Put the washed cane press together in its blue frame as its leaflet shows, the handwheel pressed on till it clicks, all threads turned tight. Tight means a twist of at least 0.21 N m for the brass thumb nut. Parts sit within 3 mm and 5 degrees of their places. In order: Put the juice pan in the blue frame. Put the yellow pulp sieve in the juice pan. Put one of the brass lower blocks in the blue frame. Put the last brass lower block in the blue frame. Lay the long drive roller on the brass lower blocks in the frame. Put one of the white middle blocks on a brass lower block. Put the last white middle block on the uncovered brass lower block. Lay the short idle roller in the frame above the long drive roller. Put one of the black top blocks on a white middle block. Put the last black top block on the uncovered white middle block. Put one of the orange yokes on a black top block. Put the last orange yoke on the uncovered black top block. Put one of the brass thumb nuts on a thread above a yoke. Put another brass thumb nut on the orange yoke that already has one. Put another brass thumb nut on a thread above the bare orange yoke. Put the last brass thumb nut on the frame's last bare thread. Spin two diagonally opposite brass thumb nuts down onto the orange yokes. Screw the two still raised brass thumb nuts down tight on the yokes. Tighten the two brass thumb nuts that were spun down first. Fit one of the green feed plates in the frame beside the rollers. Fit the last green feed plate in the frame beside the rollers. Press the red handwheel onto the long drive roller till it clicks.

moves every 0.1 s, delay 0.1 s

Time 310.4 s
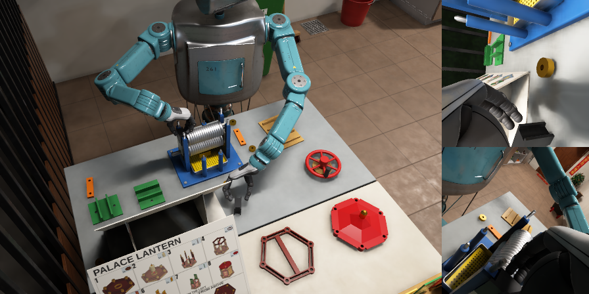C550 R464753487501600500590499543025t515525624i521565626m504565626e399730522 L515796443497582443600500495042t515482624i521425625m504424625e571740529

R493473498500518500500t500492500i500509500m500510500 Li500504500m500505500
R483477495500526500500t500493500 Lt500496500i500504500m500505500
R473480491500531500500i500505500e472488520 Lt500496500i500504500m500505500
R466489490500533500500t500499500 Li500504500m500505500
R463497489500533500500 Lt500496500i500504500m500505500
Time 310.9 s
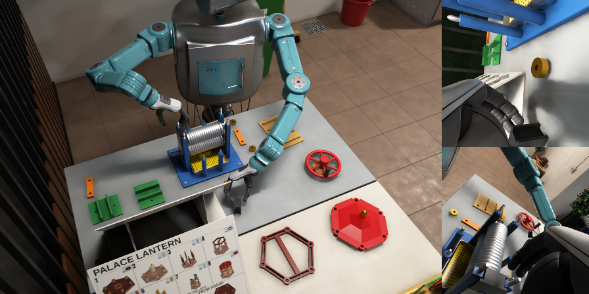C550 R455740485500600500600500503041t515519624i521574625m504575626e391724527 L515797443497582443600500494029t515475624i521431625m504432626e570741529

R462504489500533500500 Lt500496500i500504500m500506500
R462507488500533500500 Lt500496500i500504500m500506500
R463510489500532500500 Lt500501500i500504500m500500499
R464512489500532500500 Li500504500
R464515489500533500500 Lt500495499i500502500m500504499
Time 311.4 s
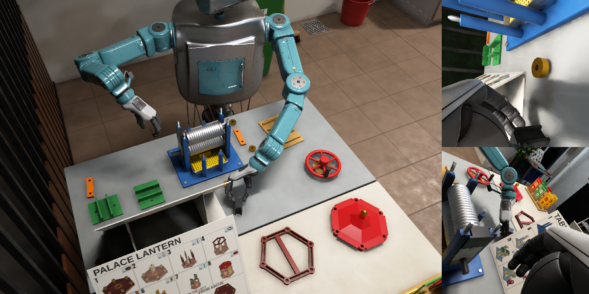C550 R436744479501600500584500445041t515518624i521575625m504575626e377724542 L515797443497582443600500495023t515474625i521436625m504436626e571741529

R464515489500533500500 Lt501485496i500505498m500507498
R465516489500533500500 Lt502477493i499510496m500509497
R466517489500533500500 Lt502477493i499512496m500509497
R466518490500533501500
R467519490500532501500 Lt501479494
